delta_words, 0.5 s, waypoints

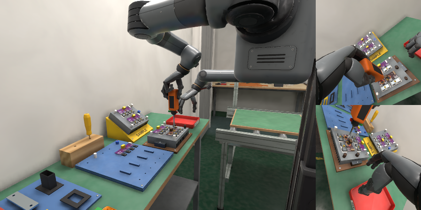R 174 306 1080, -1 100 -1, -98 -1 -22, 70, tips 17 3 124, 27 90 125, 6 90 125, -16 90 121. L 75 181 915, 4 100 0, 89 -3 -45, 35, tips 15 -21 123, 26 -71 124, 6 -73 124, -14 -43 57. Base. Camera 414, -1 24 97, 100 2 0

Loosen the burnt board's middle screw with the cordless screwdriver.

R right 0 open 1t500501500i500500500m500500500r500500500 L left 1 down 15 near 1 tipleft 1 close 14t508449475i498528490m500527489r500500500
